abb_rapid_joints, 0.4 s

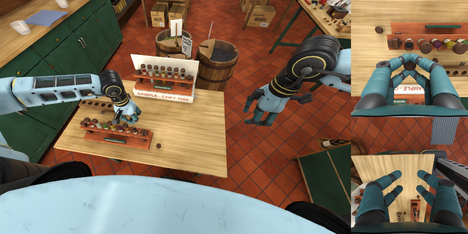R joints 119 63 -113 126 -78 85 61, 384 -221 312, 0 0 -100, -100 2 0, 30, tips 19 -23 131, 19 23 131, -19 23 131, -19 -23 131. L joints 89 70 -108 125 -101 75 146, 375 258 177, 0 0 -100, 1 100 0, 0, tips 19 6 130, 19 -4 130, -19 -5 130, -19 5 131. Torso joints 803. Base. Head 9 59. Camera 120 11 687, 50 8 -86, 16 -99 0
T_ROB_R: MoveAbsJ [119.0,63.1,-113.2,126.0,-78.1,85.0,60.7], vmax, fine, tool0;
T_ROB_R: g_MoveTo 30.1;
T_ROB_R: Set_thumb [18.5,-23.1,130.9];
T_ROB_R: Set_index [18.6,23.2,131.1];
T_ROB_R: Set_middle [-18.6,23.0,131.2];
T_ROB_R: Set_ring [-18.6,-22.8,131.0];
T_ROB_L: MoveAbsJ [89.3,70.4,-107.9,125.0,-100.9,74.9,145.7], vmax, fine, tool0;
T_ROB_L: g_MoveTo 0.0;
T_ROB_L: Set_thumb [18.9,5.7,130.0];
T_ROB_L: Set_index [18.6,-4.1,130.3];
T_ROB_L: Set_middle [-18.6,-4.8,130.5];
T_ROB_L: Set_ring [-18.6,5.2,131.0];
Set_torso [803.5];
Set_base [0.0,0.0,0.0];
Set_head [9.1,59.4];

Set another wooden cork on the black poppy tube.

T_ROB_R: MoveAbsJ [119.0,63.1,-113.2,126.1,-78.1,85.0,60.7], vmax, fine, tool0;
T_ROB_R: g_MoveTo 29.6;
T_ROB_R: Set_thumb [18.5,-22.9,130.9];
T_ROB_R: Set_index [18.6,23.6,131.3];
T_ROB_R: Set_middle [-18.6,22.4,130.4];
T_ROB_R: Set_ring [-18.6,-22.4,130.4];
T_ROB_L: MoveAbsJ [89.1,70.0,-108.0,124.9,-101.3,74.7,146.1], vmax, fine, tool0;
T_ROB_L: Set_thumb [18.8,-12.7,119.6];
T_ROB_L: Set_index [18.6,24.7,110.6];
T_ROB_L: Set_middle [-18.6,24.3,111.0];
T_ROB_L: Set_ring [-18.6,-24.6,110.4];
Set_base [-0.1,-0.2,0.0];
Set_head [9.2,59.4];
